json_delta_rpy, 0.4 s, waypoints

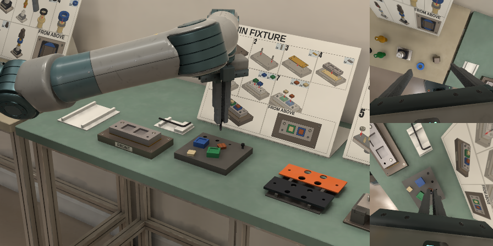R 362 -656 98, 0 0 -100, 50 -87 0, 9. L 672 37 284, 0 0 -100, 0 -100 0, 128. Camera -1098 -820 817, 88 16 -45, 17 -98 -1

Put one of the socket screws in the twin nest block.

{"right": {"position": {"x": -10.3, "y": 58.6, "z": 6.9}, "rotation": {"roll": 0.4, "pitch": -0.1, "yaw": 54.8}, "grip": 0.00}, "left": {"position": {"x": 0.2, "y": 0.3, "z": 0.2}, "rotation": {"roll": -0.1, "pitch": -0.1, "yaw": 0.0}}}
